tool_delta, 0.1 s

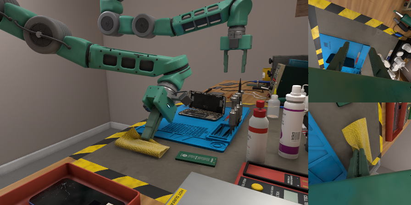R -31 219 478, -39 71 -59, -39 -71 -59, 2. L 323 84 836, 0 100 0, 85 0 -53, 56. Camera 228, -1 23 97, 100 4 0

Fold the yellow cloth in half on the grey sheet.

R500503498500500500510 L500500500
